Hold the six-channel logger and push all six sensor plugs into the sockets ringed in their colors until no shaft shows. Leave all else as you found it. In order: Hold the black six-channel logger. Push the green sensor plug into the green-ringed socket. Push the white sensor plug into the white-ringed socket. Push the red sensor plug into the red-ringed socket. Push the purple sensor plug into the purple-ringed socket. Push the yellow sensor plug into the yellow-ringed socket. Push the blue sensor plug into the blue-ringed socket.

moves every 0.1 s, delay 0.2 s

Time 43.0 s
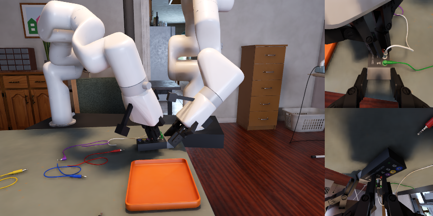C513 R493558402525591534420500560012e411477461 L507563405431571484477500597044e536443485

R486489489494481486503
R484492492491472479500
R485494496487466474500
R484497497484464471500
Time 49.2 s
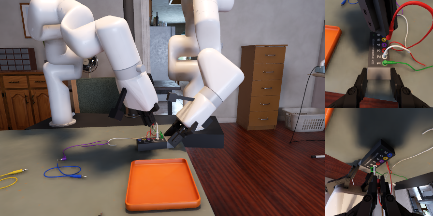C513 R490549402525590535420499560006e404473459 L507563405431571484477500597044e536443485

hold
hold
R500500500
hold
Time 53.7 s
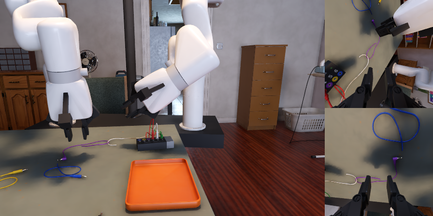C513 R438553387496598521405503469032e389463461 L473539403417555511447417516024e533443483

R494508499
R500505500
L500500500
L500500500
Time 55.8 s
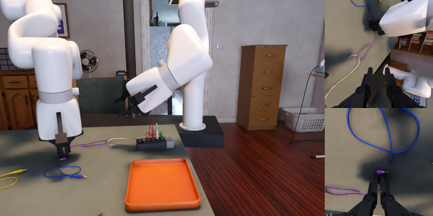C513 R431565385491598519411500455005e388464460 L469538402416553513447415505024e531444480

R500494500 L505497500
R501487502500501499500 L509494499
R511474508499506494500 L506496499
R522466519500512487500 L497501500
R535465531501519480500 L493504501501500500500
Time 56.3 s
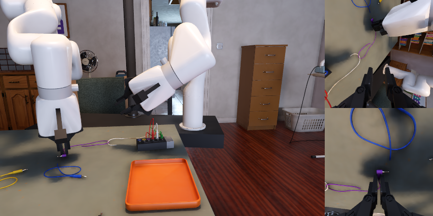C513 R432561386492598518410501456005e387463460 L471536402416553512448415505024e532444481

R545468540503524475500 L494504500
R550472545505526472500
R548474543506525473500
R535479532506520478500
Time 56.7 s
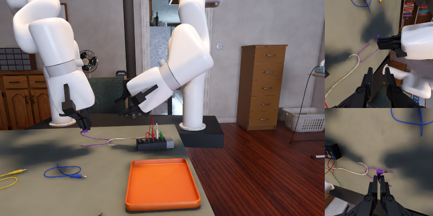C513 R447548399524595519406528481005e382453472 L469538402416553513448415504024e532444480

R524487522505513485500
R511493510503507492500
hold
hold
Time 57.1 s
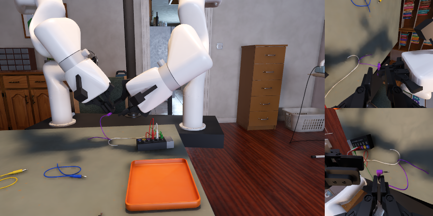C513 R459540411552584516415552506005e379447485 L469538402416553513448415505024e531444480

hold
hold
hold
hold
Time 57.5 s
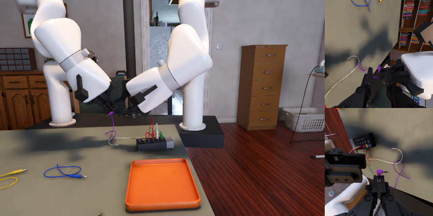C513 R460540412553583516415553508005e379447486 L469538402416553513448415505024e531444480

hold
L497502500500500500496
L493504500500500500491
L487508501500500501500
L485509501
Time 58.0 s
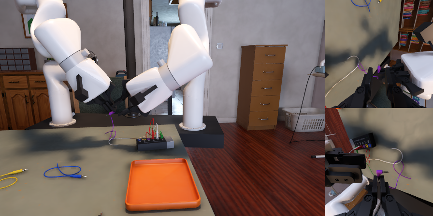C513 R460540412553583516415553508005e379447486 L468538402416553513448415505021e531444480

L487508501
L491504501
hold
L499502500500500500500
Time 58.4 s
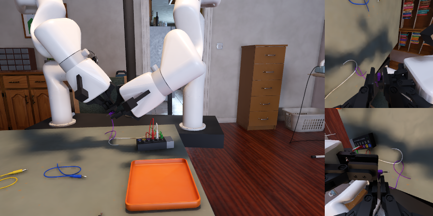C513 R460540412553583516415553508005e379447486 L463541402415552513448415505015e530445478

hold
hold
hold
L501500500500500500485
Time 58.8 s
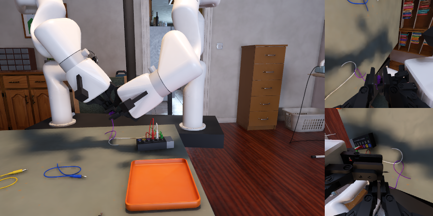C513 R460540412553583516415553508005e379447486 L462542402415552513448415505015e529445477

hold
hold
L500500500
hold
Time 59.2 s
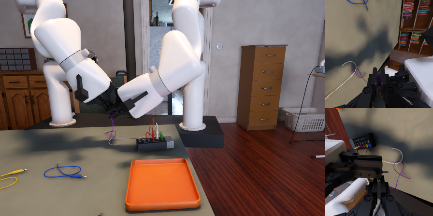C513 R460540412553583516415553508005e379447486 L462542402415552513448414505007e529445477

hold
R500500500500500500510
R500500500500500500507
hold
hold
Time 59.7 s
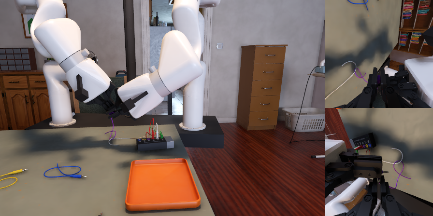C513 R460540412553583516415553508005e379447486 L462542402415552513448415505006e529445477

R500499500
R499498501
R498495502 L501503500499501498500
R496492504 L503510502497502493500
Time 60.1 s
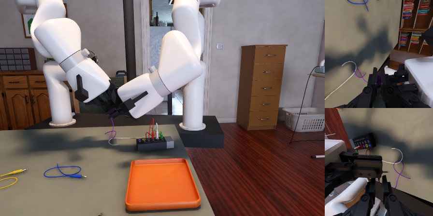C513 R460540412553583516415553508013e379447486 L462542402415552513448415505006e529445477

R495490504498497498503 L508518505494504485500
R495491503495492495500 L515523509490507477500
R500498499489483491510 L526517510488510470500
R509509492482473485500 L537503510487512466500
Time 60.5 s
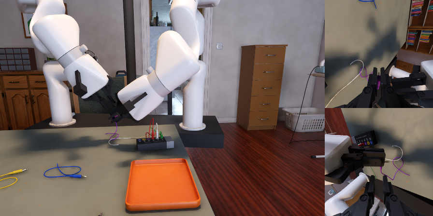C513 R458537413554582516416554504016e378446489 L465547404424563513438423511006e529444478

R517518487476467481512 L541491502487512464500
R518520484473467479500 L537490494489513464500
R518520483470468478511 L530495488491514464500
R518520484469470478500 L525501484494513467500
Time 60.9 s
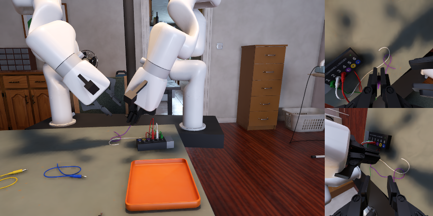C513 R461540411563575518432565467033e378447484 L477548407456589510416455530006e532443489

R518520484467472478511e500519466 L517506487496509476500
R518520483465473478500 L509508492498504487500
R517521486465475479511 L503507498
R515521486465478479500
